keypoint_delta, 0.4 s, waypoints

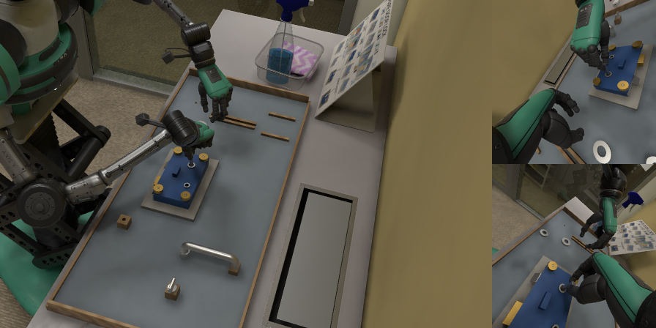R -64 986 969, 1 100 3, 30 -4 95, 0, tips 15 39 124, 16 56 125, 6 45 63, -10 43 56, -22 42 51. L -20 976 1123, -2 100 0, -63 -1 78, 30, tips 15 -24 124, 24 -69 125, 6 -69 125, -10 -40 66, -22 -39 60. Base. Camera 1838, 6 72 69, 100 -8 0

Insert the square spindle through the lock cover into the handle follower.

R500506500t501514495i502486495m500499500r500500500l500500500 L500500500497500503502500496t501500500i500500501m499500500r500500499l500500499 B500500500
